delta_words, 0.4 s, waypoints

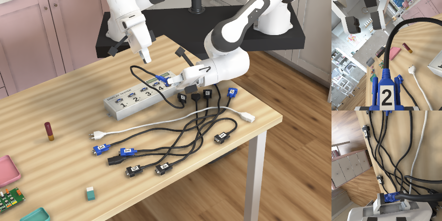R -114 810 1280, 34 80 -49, -24 58 78, 19. L -42 892 1256, -95 3 -32, -20 71 68, 34. Camera 1852, -4 63 78, 100 6 0

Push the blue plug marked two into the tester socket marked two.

R left 13 up 10 near 11 tipnear 7 ccw 16 tipright 2 L right 1 near 1 tipaway 1 close 34
